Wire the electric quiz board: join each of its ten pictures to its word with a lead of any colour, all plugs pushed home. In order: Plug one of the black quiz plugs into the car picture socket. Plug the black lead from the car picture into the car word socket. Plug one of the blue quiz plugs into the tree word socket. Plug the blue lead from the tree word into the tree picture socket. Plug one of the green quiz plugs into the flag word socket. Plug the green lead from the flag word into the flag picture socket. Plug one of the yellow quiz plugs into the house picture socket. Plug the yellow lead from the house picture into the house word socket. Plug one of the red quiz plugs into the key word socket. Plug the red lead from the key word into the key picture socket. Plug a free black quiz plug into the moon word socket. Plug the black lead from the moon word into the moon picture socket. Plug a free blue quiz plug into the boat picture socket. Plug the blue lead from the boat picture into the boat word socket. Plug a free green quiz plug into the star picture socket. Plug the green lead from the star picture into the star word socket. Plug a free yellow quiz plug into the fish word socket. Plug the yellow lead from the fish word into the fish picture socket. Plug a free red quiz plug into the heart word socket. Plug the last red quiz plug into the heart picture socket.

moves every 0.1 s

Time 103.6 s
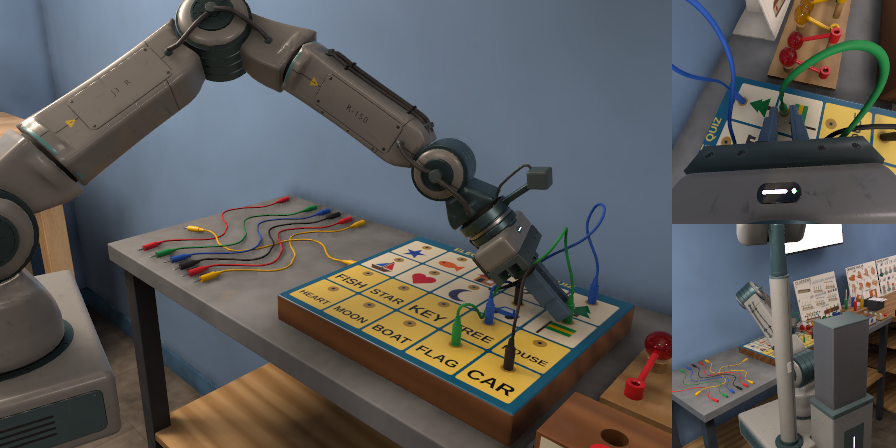C519 R573585415565570470458500409016e461504457

R485482507501500501500
R481475509502500503500
R484465507502500506500e481486506
R491458504503500508500e486488502
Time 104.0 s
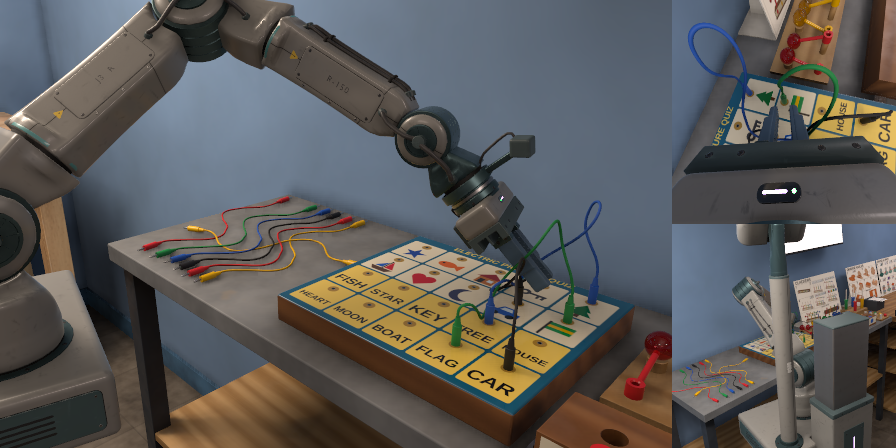C519 R567574418562573472458500409016e453498459

R496454502504500508500e492489495
R498452500504500508500
R498458500503500507500
R499466500503500506500
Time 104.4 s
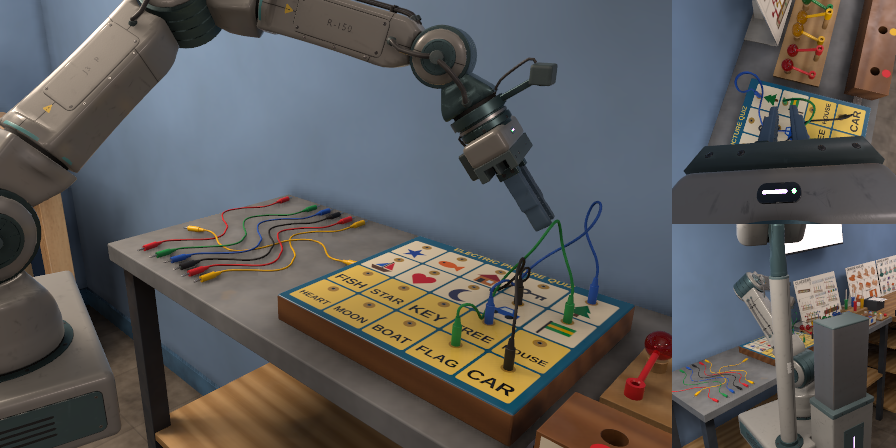C519 R565555419553581475458500409016e451493456

R500480500502500504500
R500492499
hold
hold
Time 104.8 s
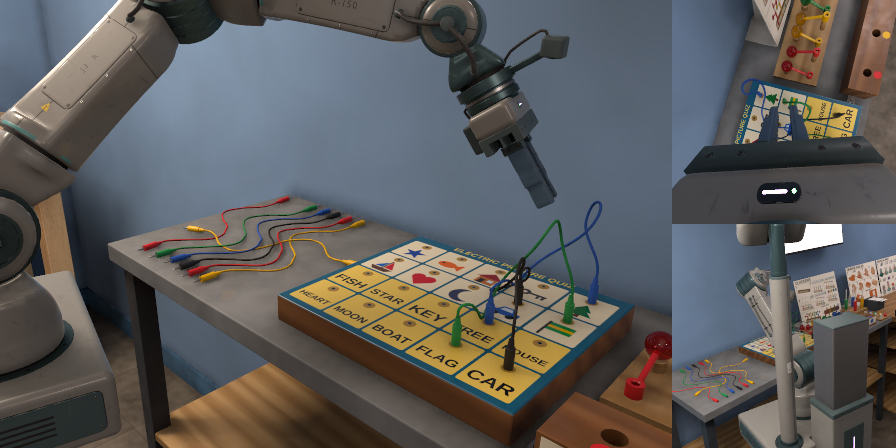C519 R565550419550583477458500409016e451492454

hold
hold
hold
R500501501
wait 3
R495500502501499502508
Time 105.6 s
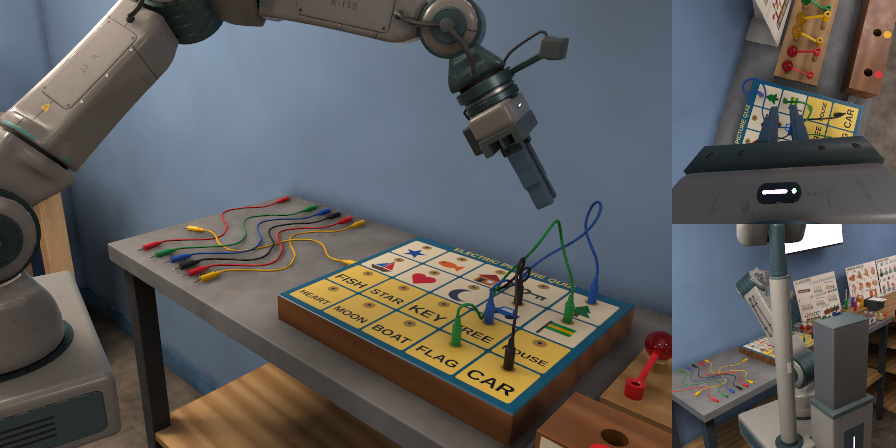C519 R565551419550583477458500409016e451492454

R487500506502496504500
R476499511504493508500
R467499516505491511500
R462500518505489513500
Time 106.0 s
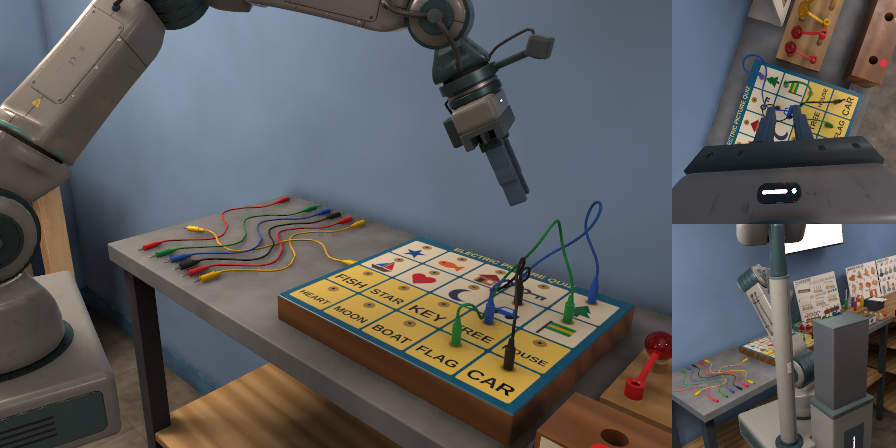C519 R556550423543589485466500406024e446486451

R459500519504488514500
R459500519504488515500e483486494
R459500520504489515500e485489496
R459500520503489515500
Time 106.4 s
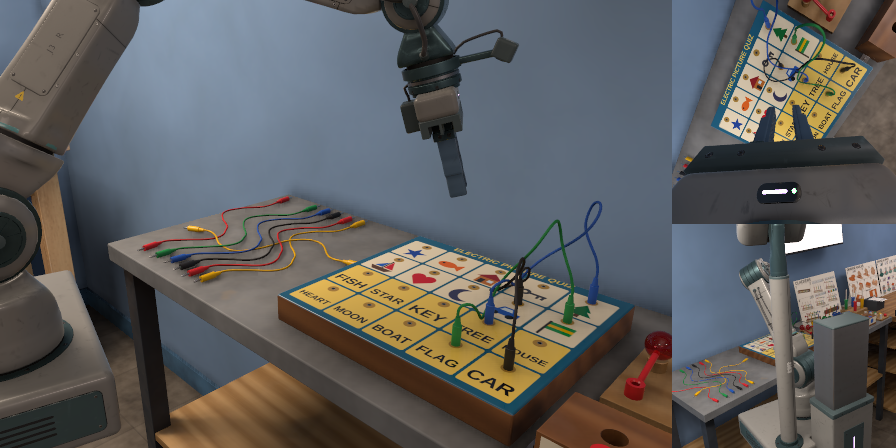C519 R539551431525597496483500402024e439480448

R458500519502488515500
R459500519502488516500
R459500518501488516500
R459500519500488516500
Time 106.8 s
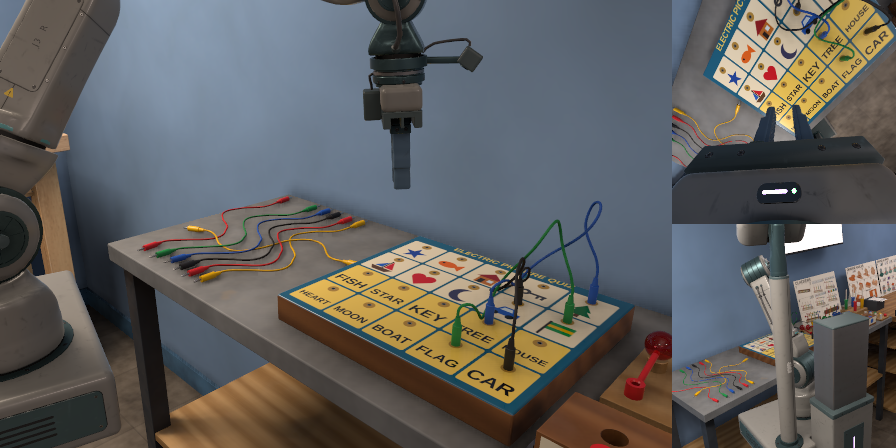C519 R521551438504600500500500400024e433476446

R459500519499488516500
R460501519499488516500e492498505
R460502519499488516500e492499506
R461506518498488515500e494501507
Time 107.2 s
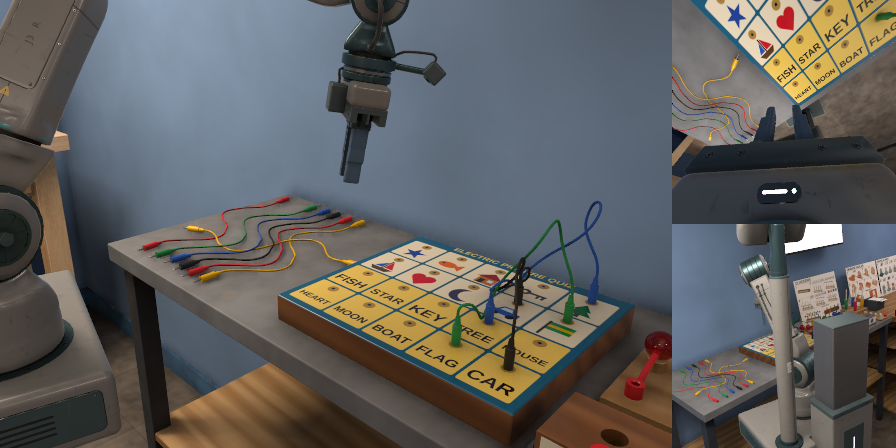C519 R504551446482598497517500402024e429474446

R463511517497488515500
R466517517496489515500
R467521517495489515500
R468524516495488515500
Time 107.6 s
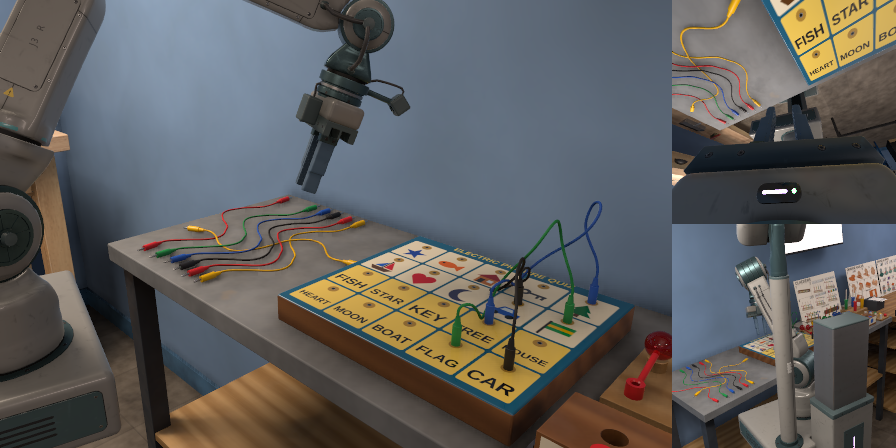C519 R489558453463592487534500406024e427476451

R468525515495488514500
R468525515494488514500
R468525516493488514500
R468525517493489513500
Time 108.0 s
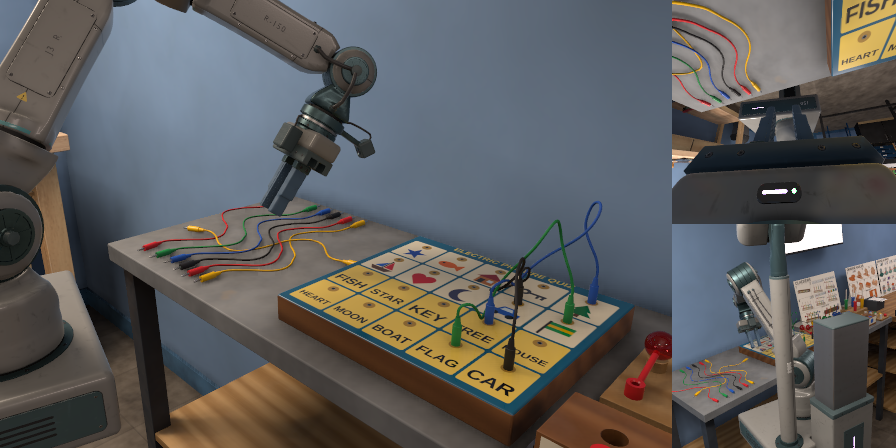C519 R475569459449581471550500413024e428481460

R469525517493489513500e498519528
R470524515492488513500
R472525515491488512500
R475524513492490510500
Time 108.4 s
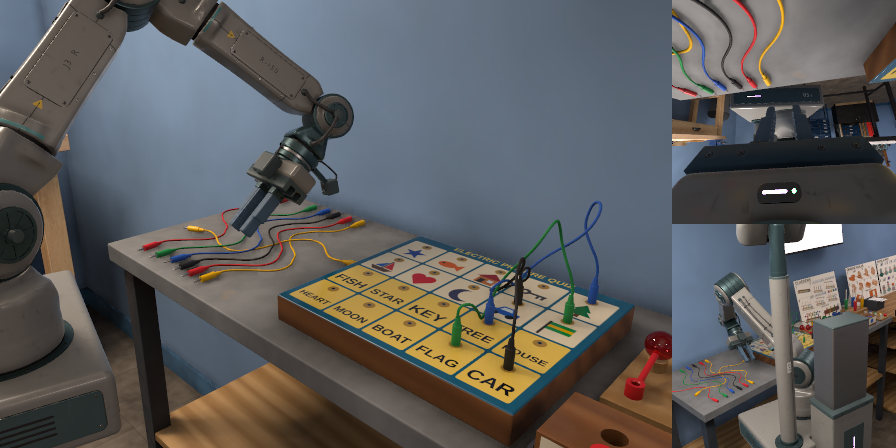C519 R462579465442566452564500423024e427490471

R479523511494492508500
R486518508496495505500
R491511504498498502500
R495505502499499501500
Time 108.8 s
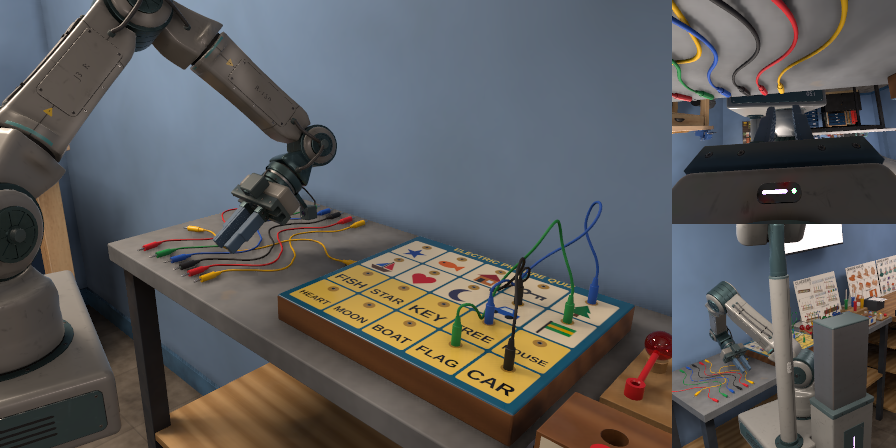C519 R455587468442558443570500429024e426496478

hold
hold
hold
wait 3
R500499499
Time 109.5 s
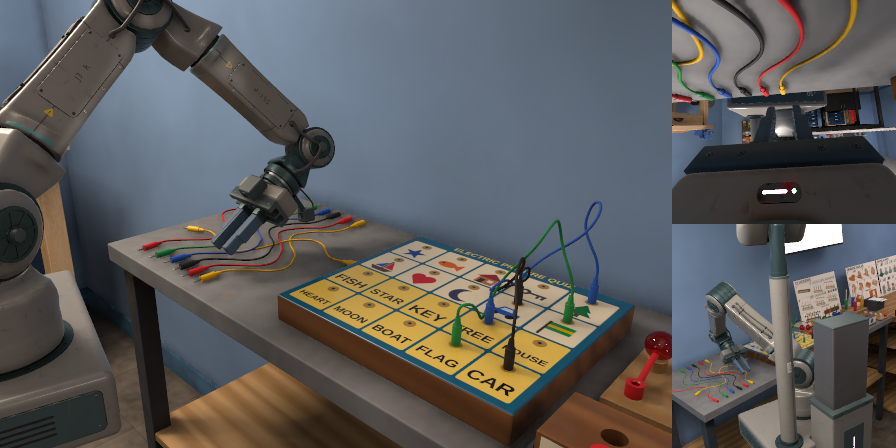C519 R454587469442557442570500429024e426497478

hold
hold
hold
R497504497
R494508494
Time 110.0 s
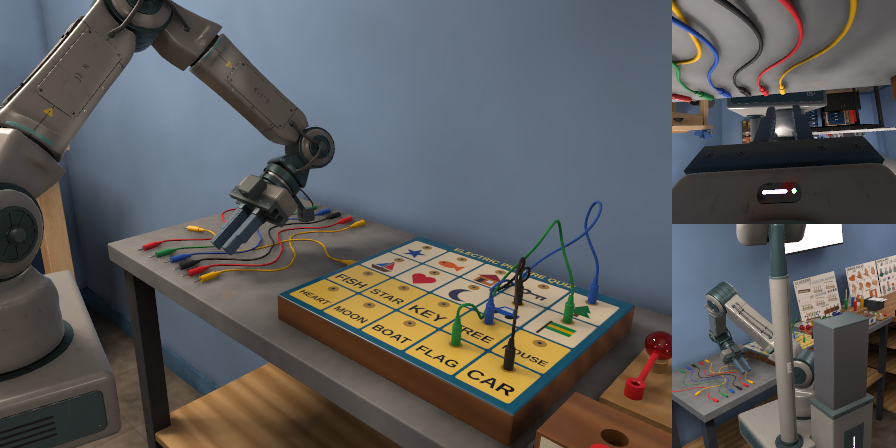C519 R454588468442557442570500429024e426496478

R490514491
R488517490500499500500
R491517493
R495515496
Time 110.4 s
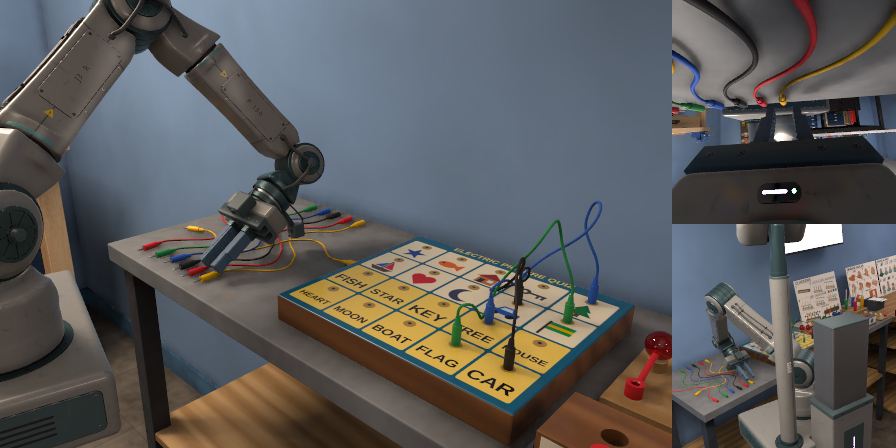C519 R450594464442557442571500429024e426498479

R498512498e500507506
R500507499
R500503500
hold
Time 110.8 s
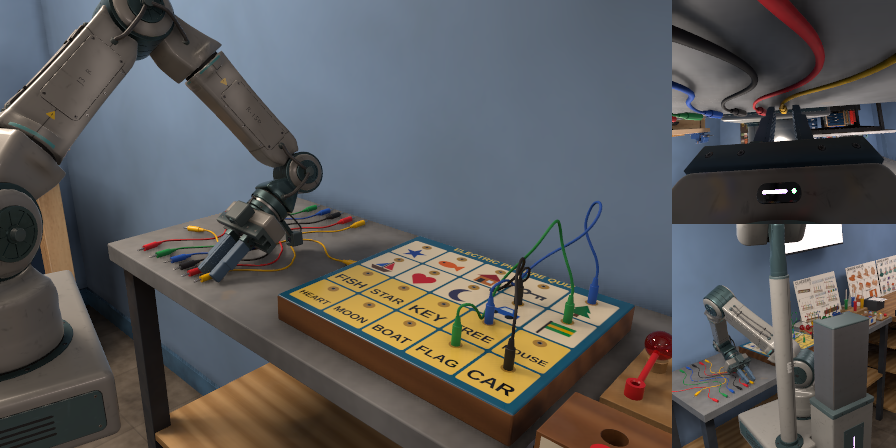C519 R450597464442557441571500430024e426500481

hold
R500503500501500500476
hold
hold
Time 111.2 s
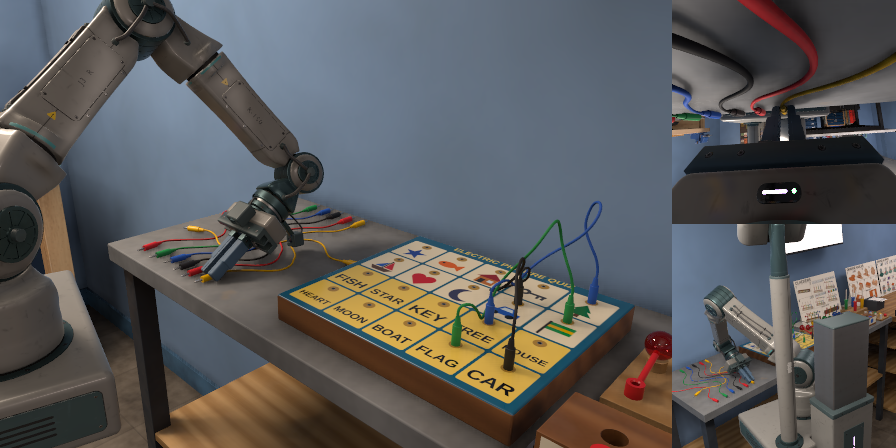C519 R450597463442557441571499430010e426500481

R498503502
R498500502
R498496502502500499500
R499487501503499498500
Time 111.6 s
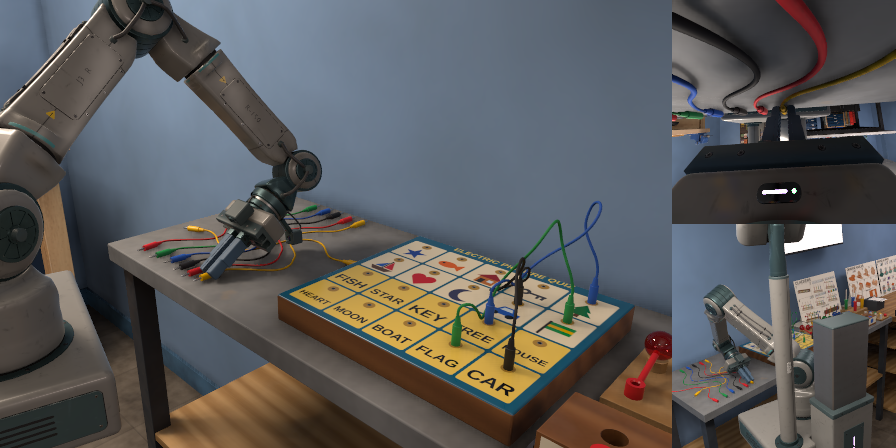C519 R449596464443558442571500430010e425499480

R500476500504497496500
R502469502507494493500
R505466505510492491500
R510464508511491490500e476467470
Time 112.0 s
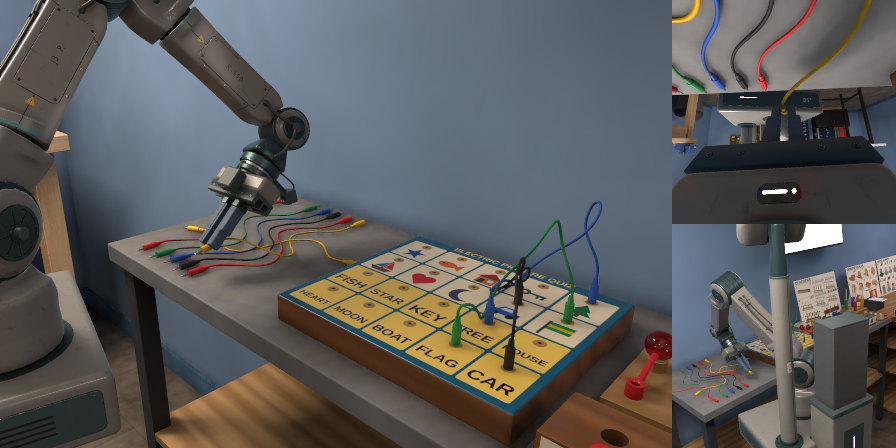C519 R451583466455570445577500437010e418486471

R516464512512491490500e479472471
R519465515513491490500
R522465516513491490500
R522464515513490491500
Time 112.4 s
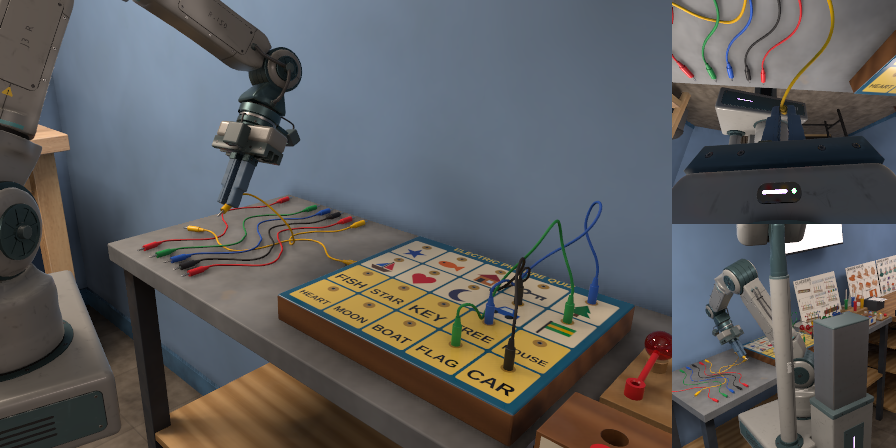C519 R459568472472585455585500448010e411475458

R521464516514490491500
R521465515515491492500
R521465515515491492500
R522465514515491493500
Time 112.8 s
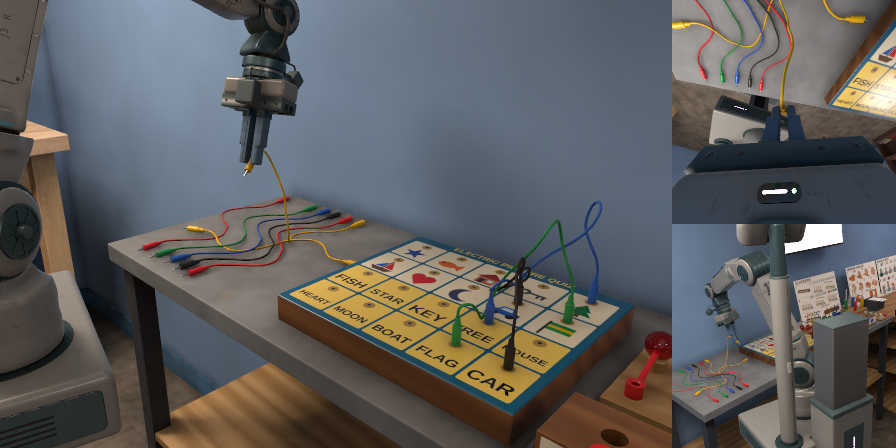C519 R468552479488595472592500460010e409469446

R521465514515490493500
R522466514515490494500
R522466514516491494500
R522466514516491495500
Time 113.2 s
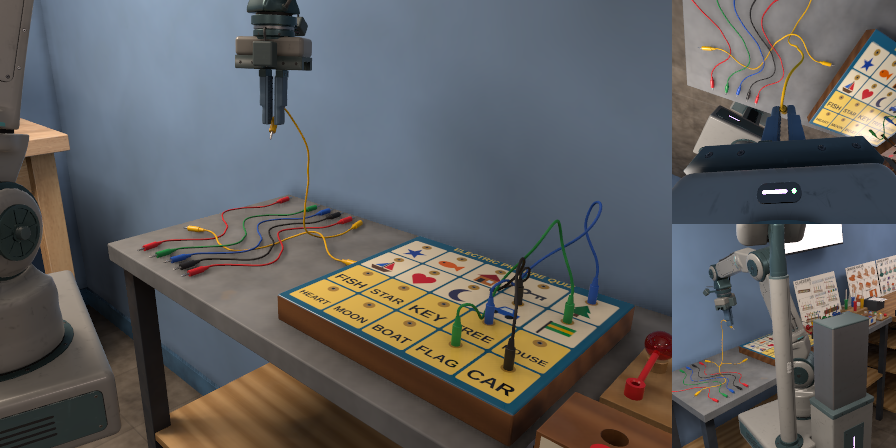C519 R477538485498600494596500474010e409466437

R521466513516491496500
R522466514516491496500
R523466514517491496500
R523466513517490497500
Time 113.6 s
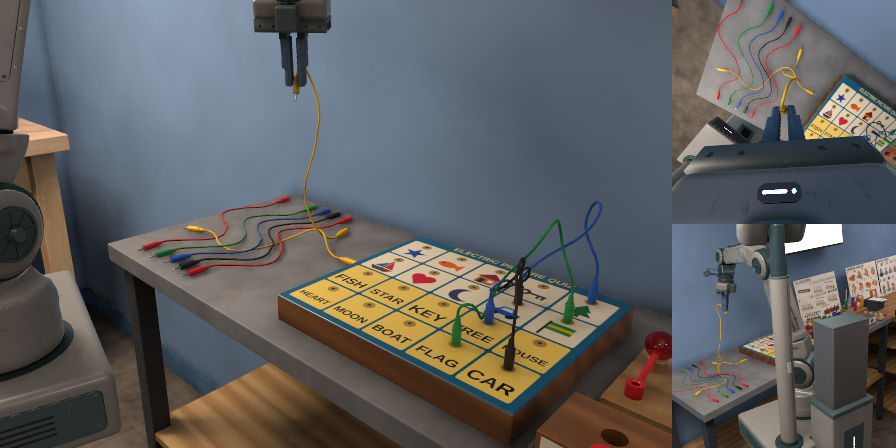C519 R486523491502598517599500487010e410465433

R523467513517490498500
R523467513517491498500
R523467513517491499500
R523468512517491500500
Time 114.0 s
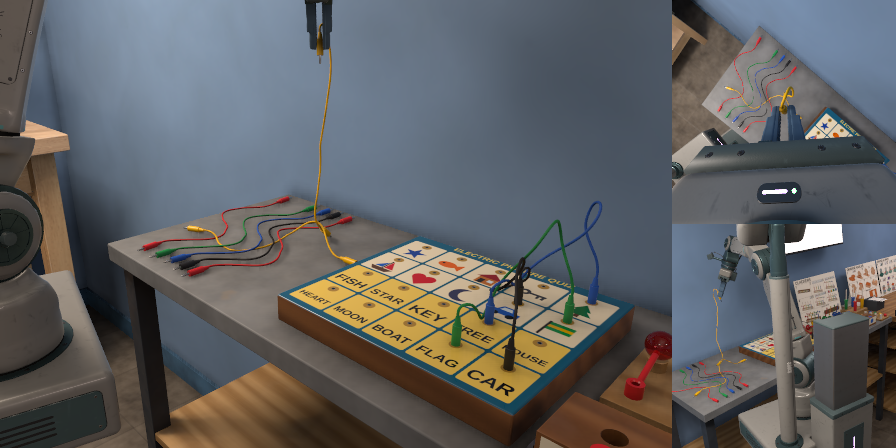C519 R496509497499591541600500501010e416466434

R523470512516491500500
R519475510513493500500
R513482507510495500500e516507508
R507490504506497500500
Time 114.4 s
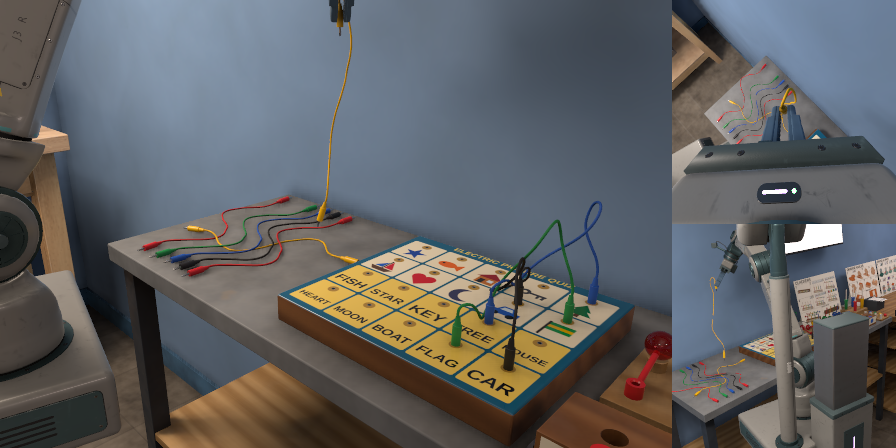C519 R503500501494583555599500511010e425470438

hold
hold
hold
R500500500
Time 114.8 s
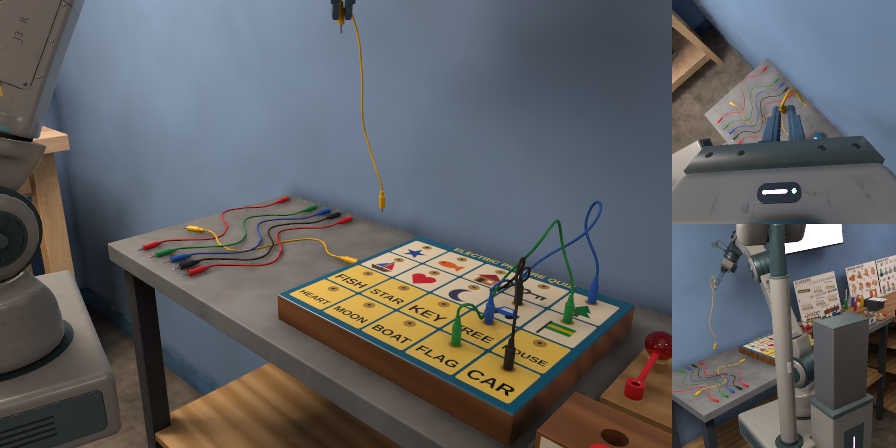C519 R503499501494583556599500511010e426470438

hold
hold
hold
hold
